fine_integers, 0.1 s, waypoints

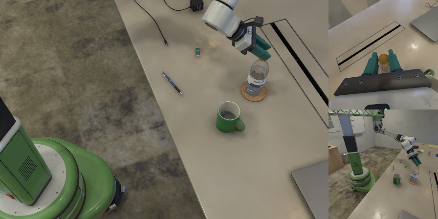R 537 -707 233, 24 -75 -61, -95 -31 0, 31. Camera -385 -777 1233, 48 24 -84, 43 -90 -1
53731,-70709,23269,19684,-14355,9630,3061

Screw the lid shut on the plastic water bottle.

53660,-70610,21962,17806,-16224,8491,0
